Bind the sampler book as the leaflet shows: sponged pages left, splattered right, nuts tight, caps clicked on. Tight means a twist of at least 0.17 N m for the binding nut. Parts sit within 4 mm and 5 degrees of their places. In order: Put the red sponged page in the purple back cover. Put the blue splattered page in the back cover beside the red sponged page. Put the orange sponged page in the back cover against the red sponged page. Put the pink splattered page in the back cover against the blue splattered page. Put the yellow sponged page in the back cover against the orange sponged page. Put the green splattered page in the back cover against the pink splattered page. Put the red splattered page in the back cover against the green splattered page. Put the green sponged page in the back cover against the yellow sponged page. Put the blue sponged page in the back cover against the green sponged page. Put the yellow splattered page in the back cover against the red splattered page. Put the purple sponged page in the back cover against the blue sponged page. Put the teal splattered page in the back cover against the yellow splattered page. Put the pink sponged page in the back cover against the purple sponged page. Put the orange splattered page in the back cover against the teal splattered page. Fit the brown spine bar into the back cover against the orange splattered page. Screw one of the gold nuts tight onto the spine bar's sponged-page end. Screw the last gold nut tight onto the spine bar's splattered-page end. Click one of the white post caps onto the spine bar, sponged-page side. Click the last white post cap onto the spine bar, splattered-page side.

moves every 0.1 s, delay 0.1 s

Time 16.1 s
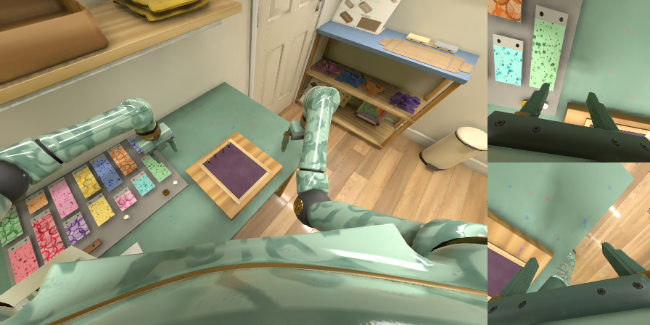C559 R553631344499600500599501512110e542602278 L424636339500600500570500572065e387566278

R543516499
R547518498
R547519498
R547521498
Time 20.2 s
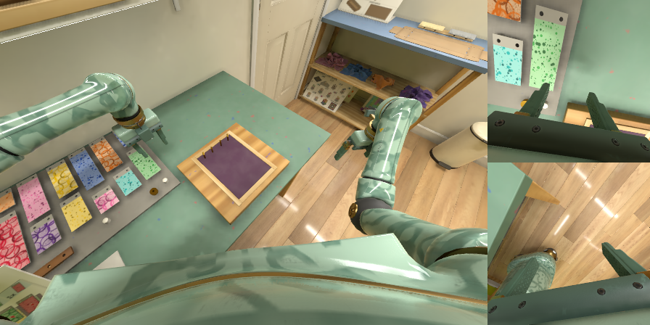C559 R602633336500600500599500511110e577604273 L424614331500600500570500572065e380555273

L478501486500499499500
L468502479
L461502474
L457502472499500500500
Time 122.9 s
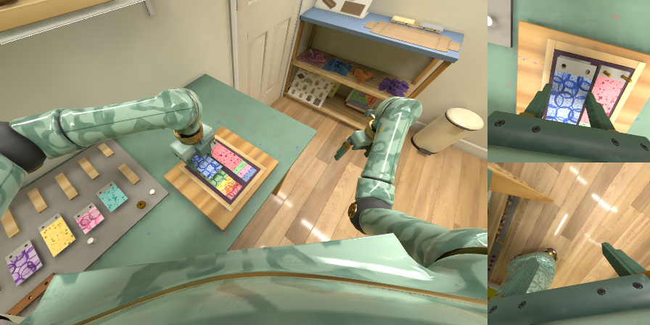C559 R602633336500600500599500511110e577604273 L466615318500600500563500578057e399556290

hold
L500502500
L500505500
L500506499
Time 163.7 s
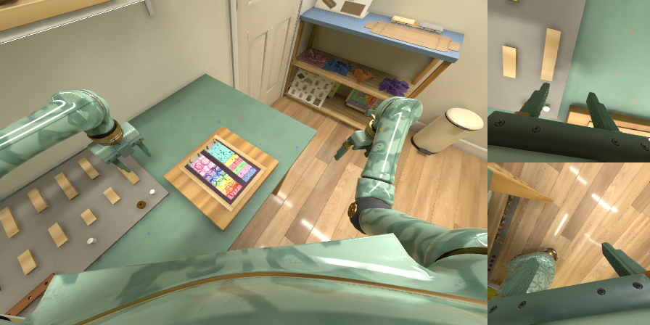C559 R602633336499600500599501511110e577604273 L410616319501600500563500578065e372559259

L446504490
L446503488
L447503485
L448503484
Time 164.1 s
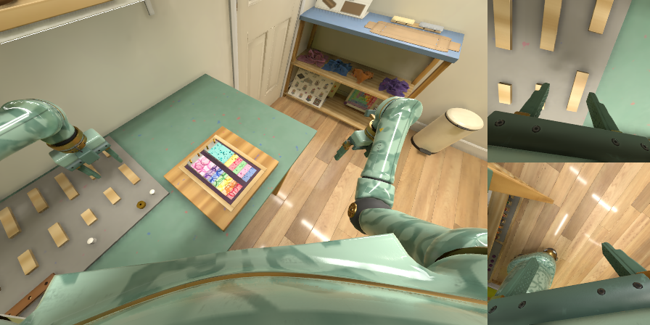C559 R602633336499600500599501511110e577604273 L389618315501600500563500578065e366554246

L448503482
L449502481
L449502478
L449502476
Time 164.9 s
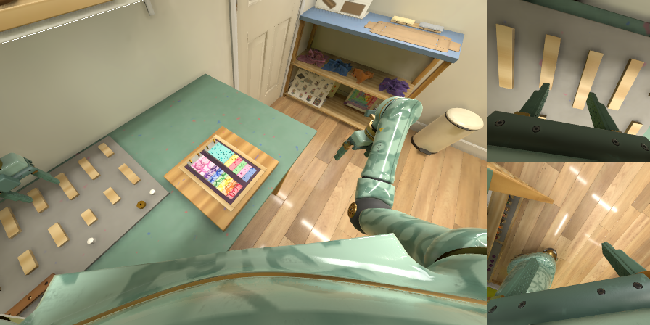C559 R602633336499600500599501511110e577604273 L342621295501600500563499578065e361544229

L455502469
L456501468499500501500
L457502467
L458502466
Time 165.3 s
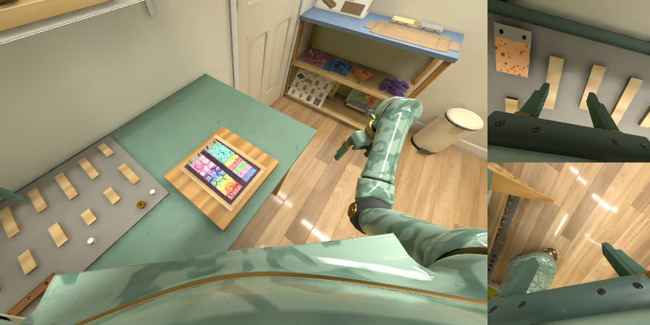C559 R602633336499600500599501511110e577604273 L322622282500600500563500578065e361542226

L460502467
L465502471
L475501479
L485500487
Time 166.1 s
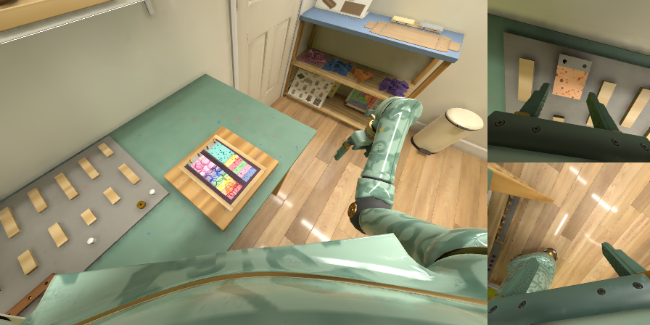C559 R602633336500600500599500511110e577604273 L303623266500600500563500578065e361546229

hold
L500500500
L500503500
L500507500
L500509501500501500500
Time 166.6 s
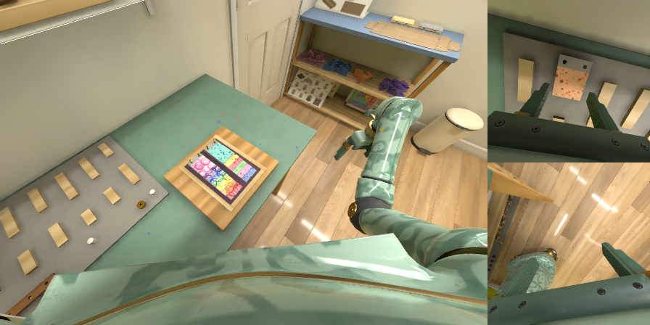C559 R602633336500600500599500511110e577604273 L302625266500600500563500578065e361547229

L499509501
L500509500
L500508500
L500506500
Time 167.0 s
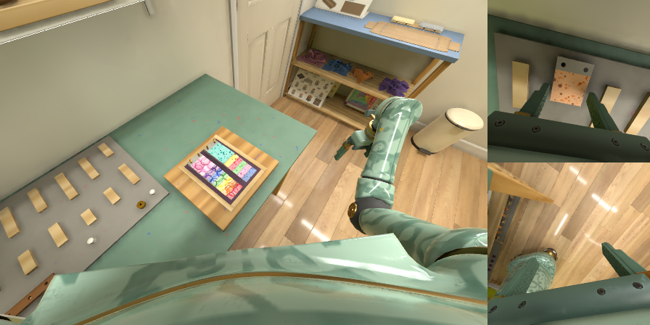C559 R602633336499600500599500511110e577604273 L302629266500600500563500577065e362550232

L500505500
hold
hold
hold
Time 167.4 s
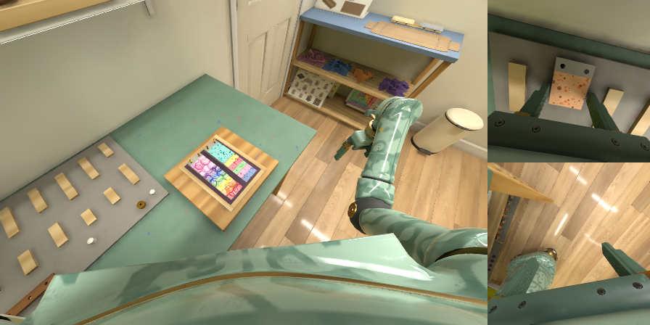C559 R602633336500600500599500511110e577604273 L302631266500600500563500577065e362552233

L500500500500500500460
L500500500500500500460
L500500500500500500460
L500499499500500500490
L500496499500500500490
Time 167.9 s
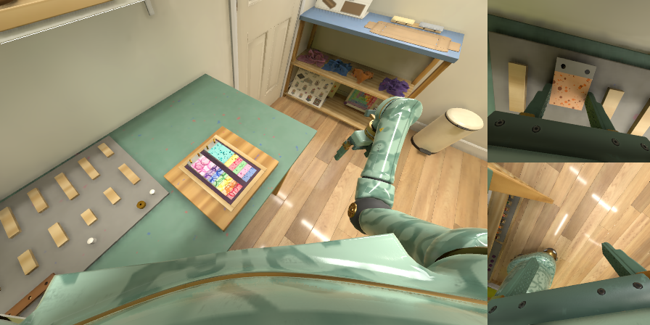C559 R602633336500600500599500511110e577604273 L302631266500600500563500577057e363552233

L500490500500500500490
L504482504
L510477509
L519479518
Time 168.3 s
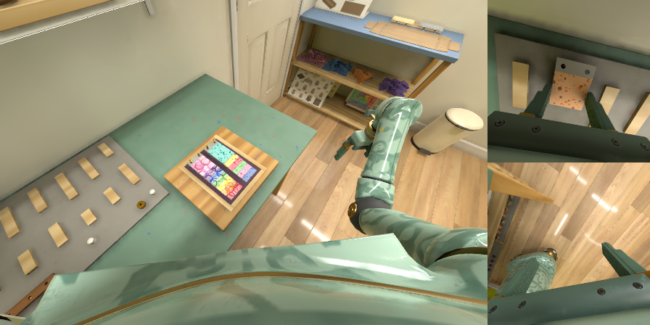C559 R602633336500600500599500511110e577604273 L303627267500600500563501577057e362549231

L529486529501501499500
L535492536501502499500
L538494538500502500500
L540494538500502500500
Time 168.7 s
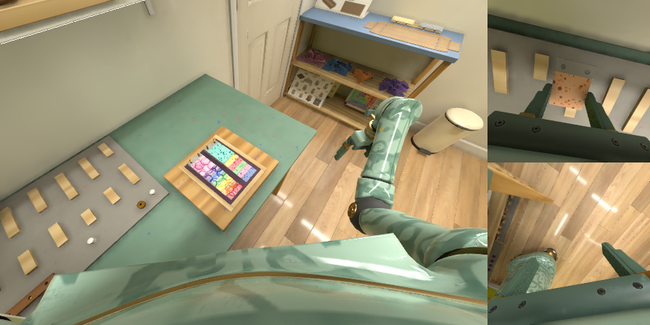C559 R602633336500600500599500511110e577604273 L314620278500600500565500576057e361543227

L541494537
L541493536501501499500
L542494535500502499500
L543494533
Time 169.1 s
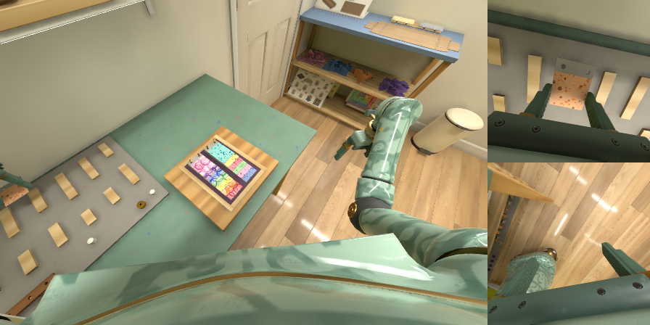C559 R602633336500600500599500511110e577604273 L332617295499600500566500575057e361545230

L544493533500502500500e503506519
L545493531e504506519
L547494529
L548496527500502499500
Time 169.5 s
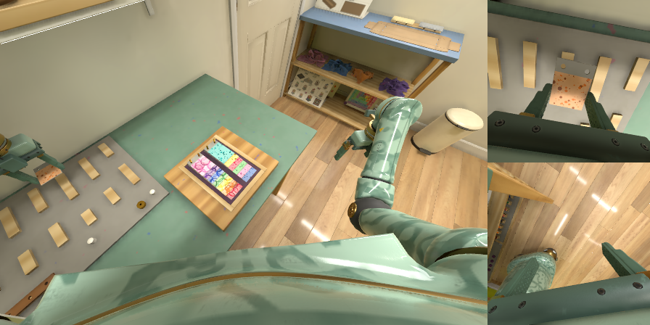C559 R602633336500600500599500511110e577604273 L351614309499600500568501573057e362548238

L549496526
L549497524500502500500
L550498522
L551498520501502499500
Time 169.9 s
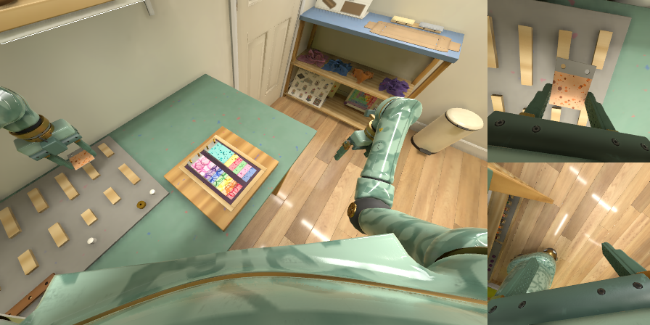C559 R602633336500600500599500511110e577604273 L373613321500600500570501572057e366553248

L552499518
L553499516500502500500
L554500515
L553500512500501499500
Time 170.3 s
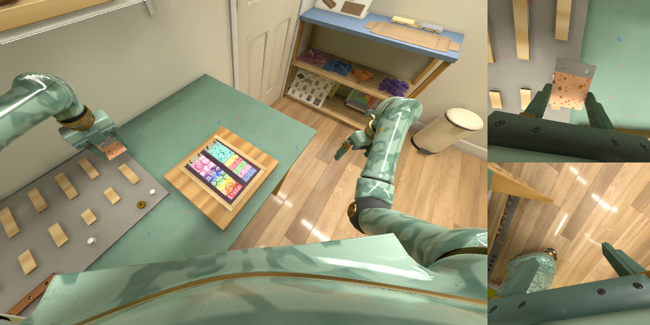C559 R602633336500600500599500511110e577604273 L396612329500600500572500570057e372557260

L554500509500502499500
L554499507
L555499506500502500500
L555500504
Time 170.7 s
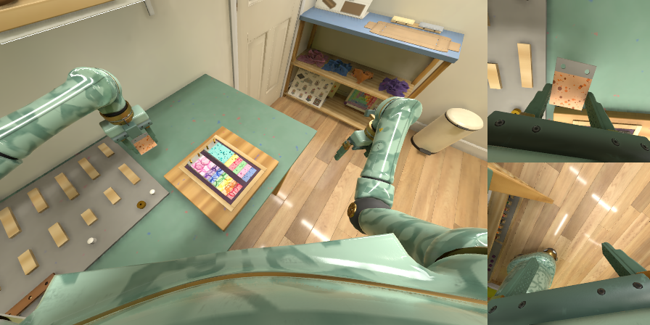C559 R602633336500600500599500511110e577604273 L420612333500600500573500568057e381559272

L555500502501501499500
L555499500501502499500
L555500498
L555501497500502500500e534505521
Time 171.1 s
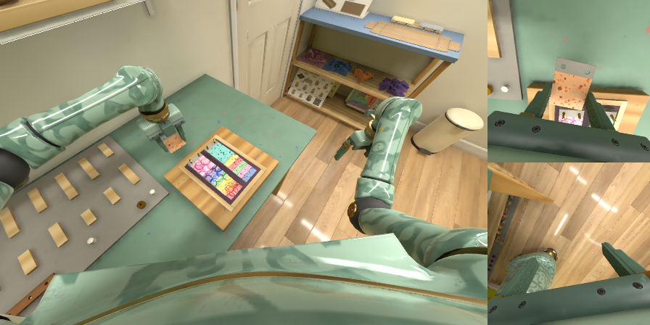C559 R602633336500600500599500511110e577604273 L444612334500600500575500566057e392560283

L555501495e536505520
L555501494500501500500e537503518
L554500493500502499500e538502516
L552500492501502499500
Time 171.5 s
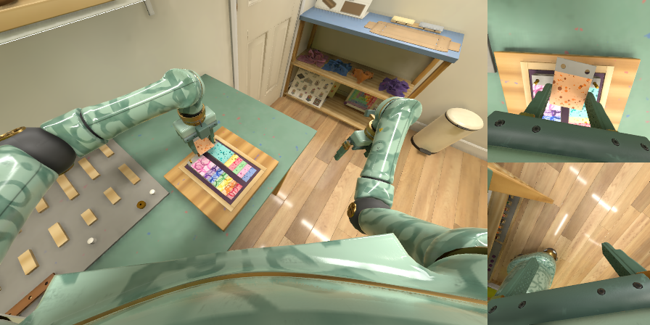C559 R602633336499600500599500511110e577604273 L465613333499600500576501565057e408562292

L549501492
L540501494500501500500
L526500495
L514500497500501499500
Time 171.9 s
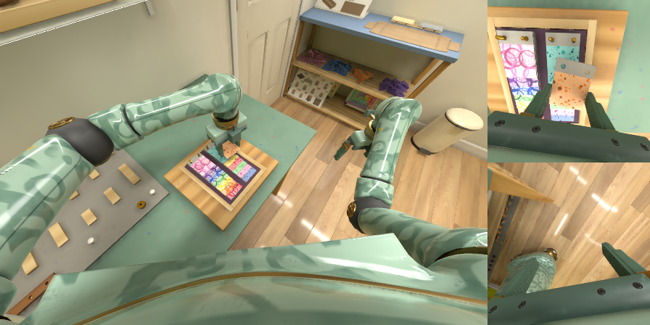C559 R602633336499600500599500511110e576604273 L487613330500600500577500563057e424562298

hold
hold
hold
L500499499
R500498500 L500500499
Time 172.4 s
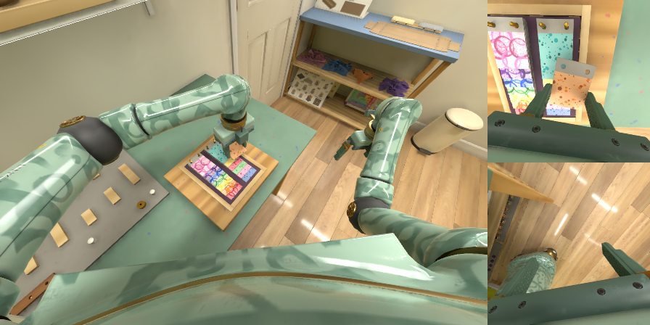C559 R602633336499600500599501511110e576604273 L493614329500600500578500563057e427562298

R500496500e490497505 Le501501498
R500492499e480492509 Le502500496
R499489499e476486510 L499500500e503497494
R500486499e477482510 Le503495493
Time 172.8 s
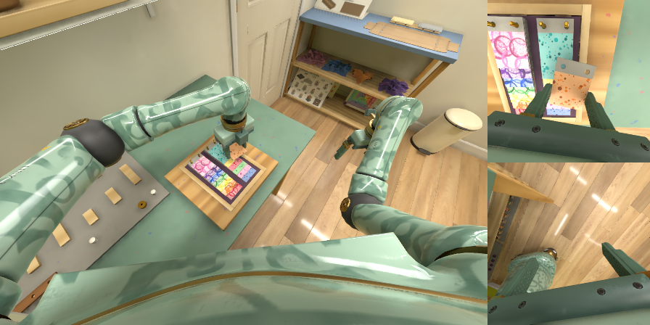C559 R602632336499600500599501512110e572603275 L493615329500600499578500562057e427563298

R500484499e478478510 Le504493492
R499482500e480475509 Le505492491
R499481500e483473508 Le505491490
R500479499e485472507 Le505490490
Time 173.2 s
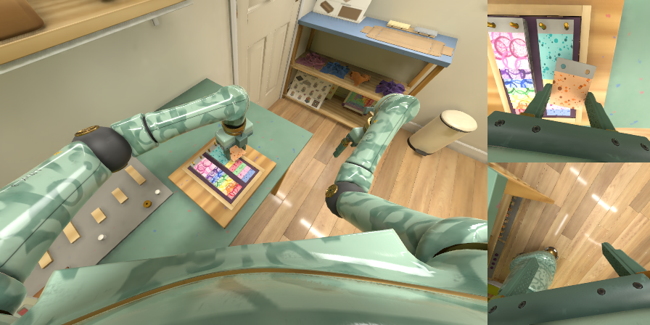C559 R602632339499600500599501512110e563601282 L492622332500600499578500563057e429567297

R500479499e487471506 Le505490491
R500480500e488472505 Le506490491
R499481500e490472505 L500500499501500500500e506489491
R500483499e491475504 L500499499e505489492
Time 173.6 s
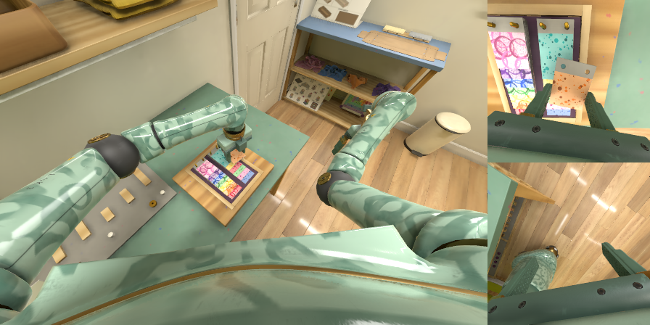C559 R601633342499600500599501512110e557598288 L492632335500600499578500563057e431572296

R500485499e492478504 Le505490494
R500487500e493481504 Le504492495
R500490500e494484504 Le503494496
R500494500e494488504 L500498500
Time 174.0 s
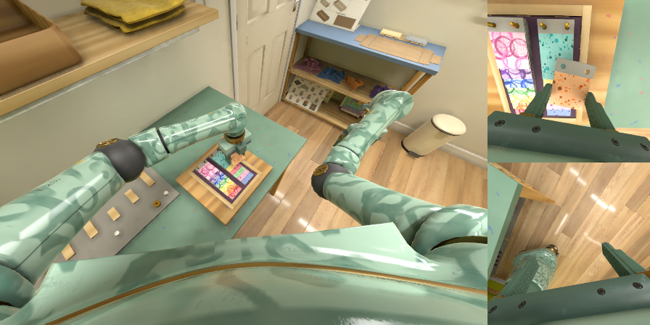C559 R601633344500600500599500512110e553594292 L492638337500600500578500563057e433574295

R500497499e494493504
hold
hold
hold
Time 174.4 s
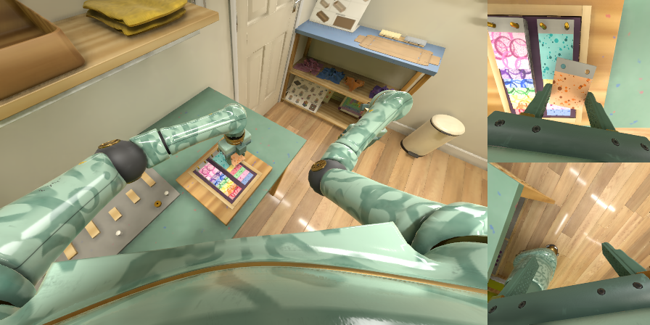C559 R601633344500600500599500512110e551592294 L492640337500600500578500563057e433575295

L500499499 B501498504
B505493517
B510487535
B514482549
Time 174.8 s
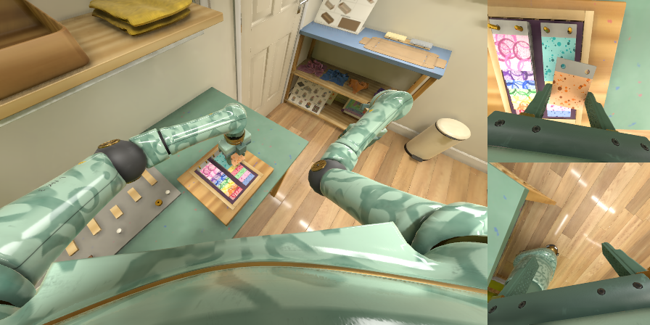C559 R601633344500600501599500512110e552593293 L492639338500600500578500563057e434575296

B516480554
B515481551
B510485538
B505492520
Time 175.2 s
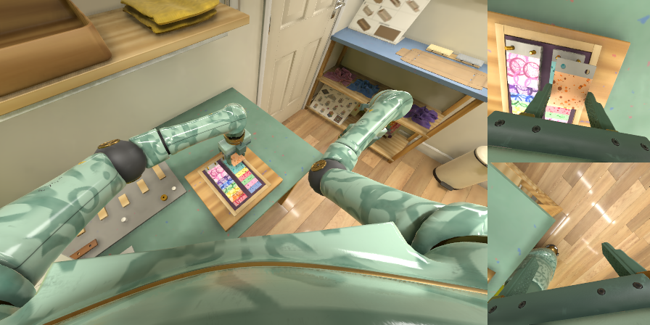C559 R601633344500600500599500512110e551592293 L492640337500600500578500563057e433575294

hold
hold
hold
hold
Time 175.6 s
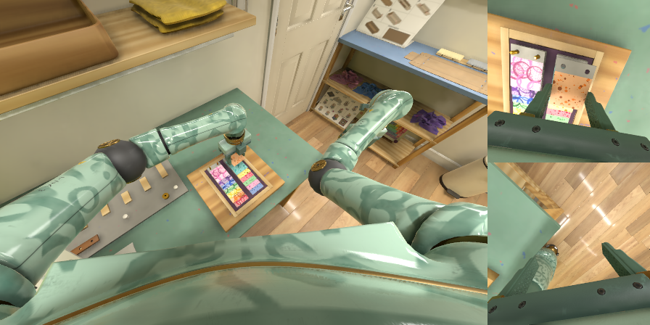C559 R601633344500600500599500512110e551592294 L492639337500600500578500563057e433575295

L499501499
L498503497
L498504497
L498503497
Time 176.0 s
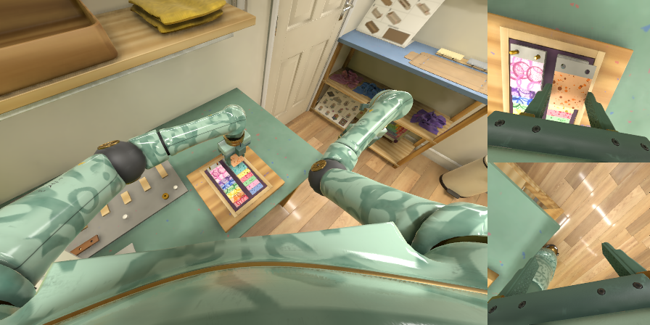C559 R601633344500600500599500512110e551592294 L491640337500600500578500563057e433575295

L499503498
L500504499
L500505500500501500500
L500506500
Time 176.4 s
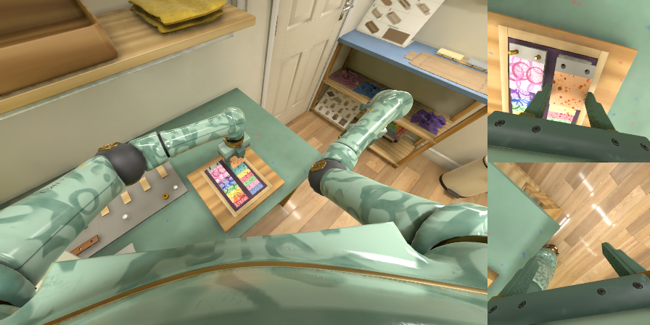C559 R601633344500600500599500512110e551592294 L491642336500600500578500562057e433576294

L500507500
L500508499
L500509499
L500506500
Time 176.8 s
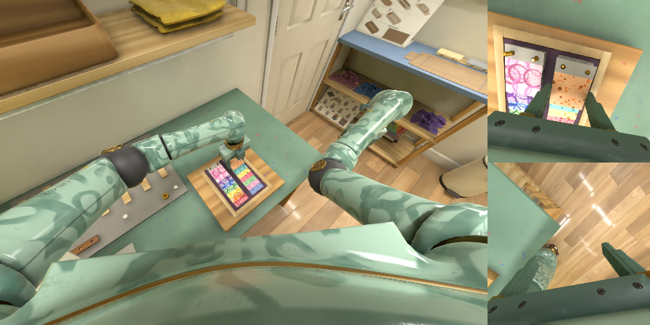C559 R601633344500600500599500512110e551592294 L491646336500600500578500562057e434577293

hold
hold
hold
hold
L500500500500500500510
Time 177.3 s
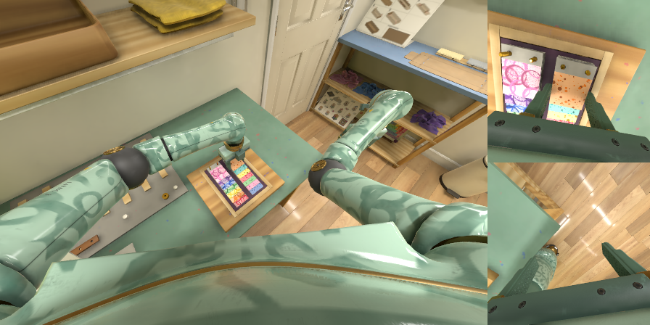C559 R601633344500600500599500512110e551592294 L491647336500600500578500562057e434578293

L500500500500500500506
hold
L500499499
L500496499
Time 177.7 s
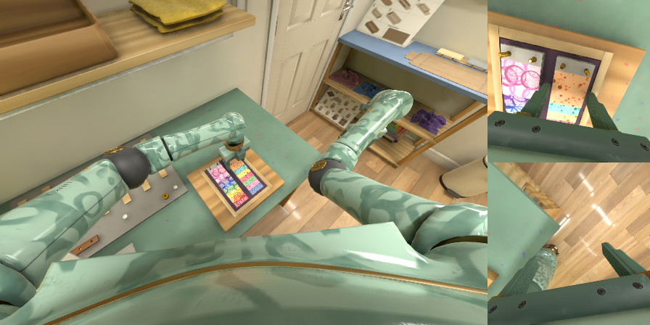C559 R601633344500600500599500512110e551592294 L491647336500600500579500562063e434578293

L499490499
L495486498500501500500
L486484496500504500500
L475488491500508500500
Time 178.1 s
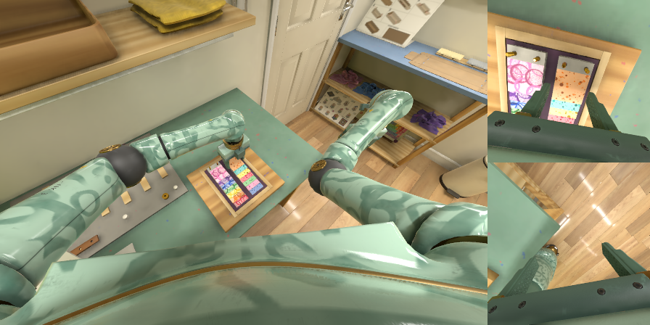C559 R601633344500600500599500512110e551592294 L490643336500600500579500561063e432577293

L463494487500511500500
L455498483499514500500
L451499481499516501500
L450500480499516501500
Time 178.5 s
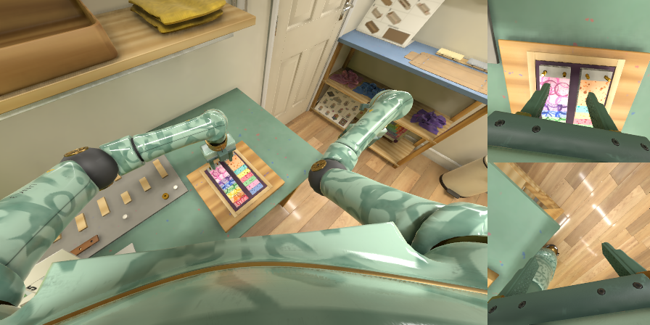C559 R601633344500600500599500512110e551592294 L476640331501600501588499548063e415576290

L450500479499515501500
L449500478499514500500
L450501477499514500500
L451502477499515501500
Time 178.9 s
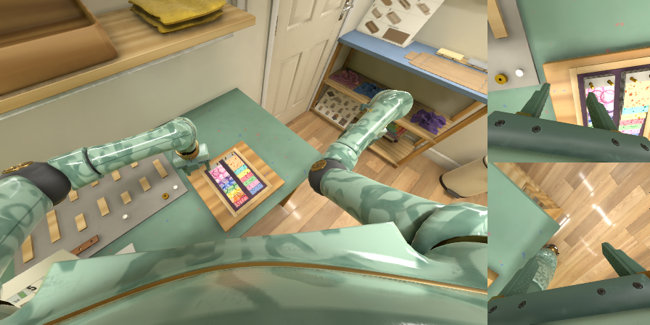C559 R601633344500600500599500512110e551592294 L454640322500600501596499527063e395574279

L452503476499515501500
L453503475499515500500
L454505474499515500500
L454507473500515500500
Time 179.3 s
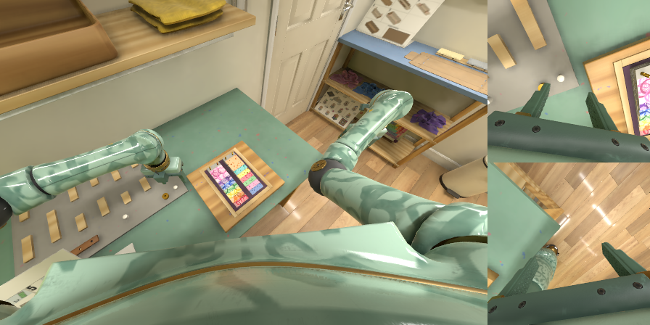C559 R601633344500600500599500512110e551592294 L435641313500600500600500507063e379570265

L454508472500515500500
L455507471500515501500
L456507471500516501500
L458506470499515500500
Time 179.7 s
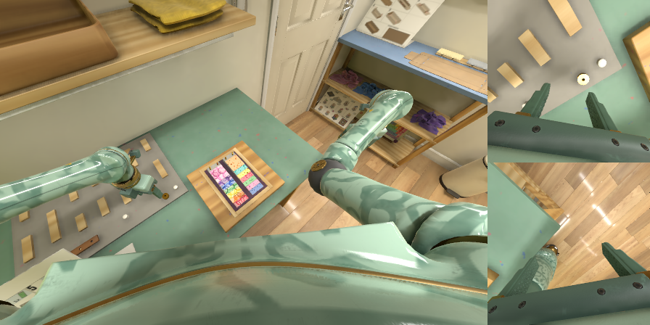C559 R601633344500600500599500512110e551592294 L412644300500600501598500481063e368563248

L457505469499515500500
L457504468500515500500
L459503467500515500500
L459502466500514500500
